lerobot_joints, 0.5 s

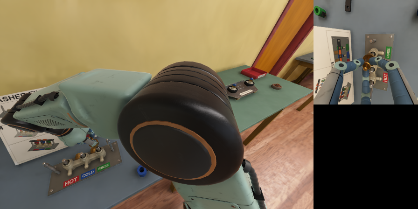R joints -51 21 87 -27 65 -94, 397 362 1082, 28 -13 -95, -87 39 -31, 15, tips 0 -13 146, 15 9 146, -14 8 146. Torso joints 260. Base. Camera 52 182 1516, 70 -25 -67, -33 -94 0
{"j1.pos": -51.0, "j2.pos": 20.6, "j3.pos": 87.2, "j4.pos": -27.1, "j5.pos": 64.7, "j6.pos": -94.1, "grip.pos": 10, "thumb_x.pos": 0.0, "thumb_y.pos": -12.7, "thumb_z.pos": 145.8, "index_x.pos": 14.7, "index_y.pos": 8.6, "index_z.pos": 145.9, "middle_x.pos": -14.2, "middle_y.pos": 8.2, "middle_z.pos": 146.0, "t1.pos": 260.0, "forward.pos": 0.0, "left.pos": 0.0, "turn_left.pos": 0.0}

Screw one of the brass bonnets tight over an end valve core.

{"j1.pos": -50.8, "j2.pos": 20.5, "j3.pos": 87.9, "j4.pos": -26.7, "j5.pos": 63.6, "j6.pos": -94.4, "grip.pos": 0, "thumb_x.pos": 0.0, "thumb_y.pos": -3.0, "thumb_z.pos": 140.9, "index_x.pos": -1.2, "index_y.pos": 1.3, "index_z.pos": 137.9, "middle_x.pos": 1.8, "middle_y.pos": 2.2, "middle_z.pos": 138.0, "t1.pos": 260.0, "forward.pos": 0.0, "left.pos": 0.0, "turn_left.pos": 0.0}
